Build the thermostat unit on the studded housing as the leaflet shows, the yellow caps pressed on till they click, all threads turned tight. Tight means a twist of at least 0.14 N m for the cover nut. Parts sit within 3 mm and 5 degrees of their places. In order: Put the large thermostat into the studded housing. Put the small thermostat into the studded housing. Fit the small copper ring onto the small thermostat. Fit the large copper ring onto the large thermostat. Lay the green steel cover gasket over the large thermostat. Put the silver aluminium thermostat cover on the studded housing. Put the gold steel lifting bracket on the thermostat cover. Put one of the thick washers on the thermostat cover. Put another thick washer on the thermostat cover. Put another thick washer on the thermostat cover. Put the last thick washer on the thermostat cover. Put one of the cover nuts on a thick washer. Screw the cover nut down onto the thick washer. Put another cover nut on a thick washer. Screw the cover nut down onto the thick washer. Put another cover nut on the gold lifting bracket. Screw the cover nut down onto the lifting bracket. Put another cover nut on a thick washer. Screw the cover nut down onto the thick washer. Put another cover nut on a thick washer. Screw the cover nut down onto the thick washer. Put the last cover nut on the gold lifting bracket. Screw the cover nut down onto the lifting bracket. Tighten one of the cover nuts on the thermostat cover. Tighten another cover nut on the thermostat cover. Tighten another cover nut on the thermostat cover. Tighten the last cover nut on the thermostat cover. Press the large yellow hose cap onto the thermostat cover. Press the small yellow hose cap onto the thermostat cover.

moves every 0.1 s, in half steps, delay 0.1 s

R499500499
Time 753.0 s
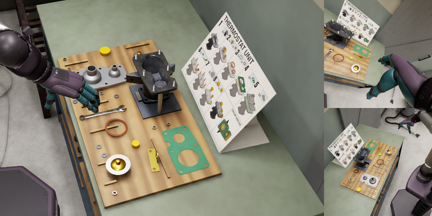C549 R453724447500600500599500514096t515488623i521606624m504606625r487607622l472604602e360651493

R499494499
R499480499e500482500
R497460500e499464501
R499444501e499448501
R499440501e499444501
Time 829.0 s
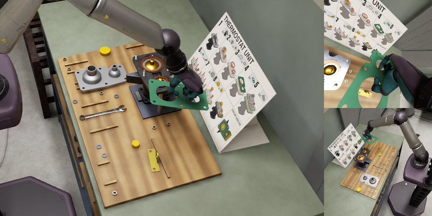C549 R528768498477597493597523500017t517525606i517568607m506545563r490542556l478542551e442661489

R446494572489588476500
R441496574491590475500
R440496578494590475500
R436498583497590477500
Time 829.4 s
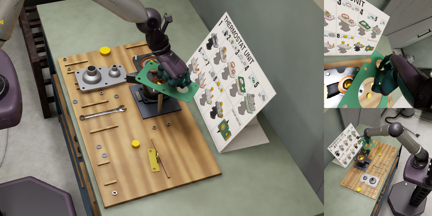C549 R518767511489599498584508446017t517525606i517568607m506545563r490542556l478542551e426662524

R429504590498590479500
R428516591499588483500
R441542574498574490500
R462560549498556496500
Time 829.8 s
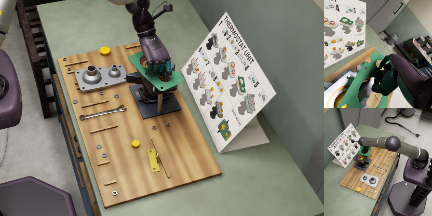C549 R508769526500600501548500412017t517525606i517568607m506545563r490542556l478542551e416671542

R481556523500534500500
hold
hold
hold
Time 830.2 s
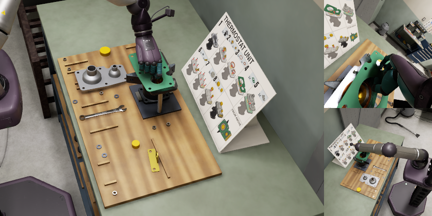C549 R506776529501600500535500406017t517525606i517568607m506545563r490542556l478542551e417678547

R497500497
hold
R503500503
R509500514
R516502524
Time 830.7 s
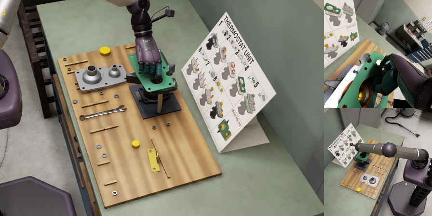C549 R506776530500600500535500406017t517525606i517568607m506545563r490542556l478542551e418678547

R521502528
R516502524
hold
R504500504
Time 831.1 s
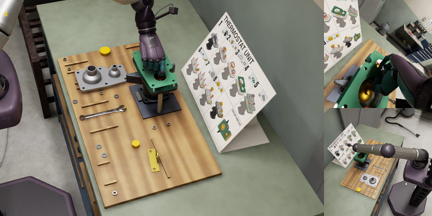C549 R509777535500600500535500406017t517525606i517568607m506545563r490542556l478542551e420681548

R501500499
R500502497
R497504497
R497506497
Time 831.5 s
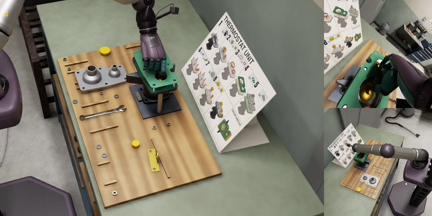C549 R510777535500600500535500406017t517525606i517568607m506545563r490542556l478542551e420682548

R497508497500498500500
R500510497
R500512497
R500510497t501502499i500498499
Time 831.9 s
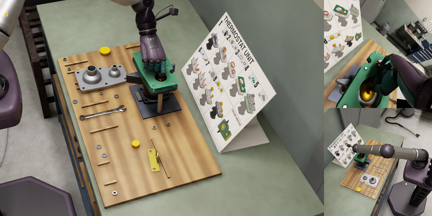C549 R509779535500600500536500407017t517525606i517568607m506545563r490542556l478542551e421683548

Rt500499500i500499500
Rt500498500i500502500
Rt500496500i500504500
hold
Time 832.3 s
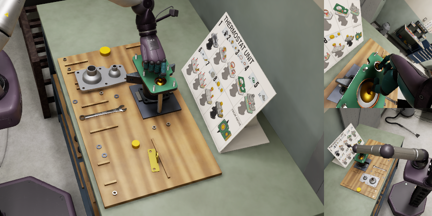C549 R510780535500600501536500407019t517524606i517570607m506545563r489543556l478542551e421683548

Ri500502500
Rt500499500
hold
Rt500499501
R497498500
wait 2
R497468497t499498500
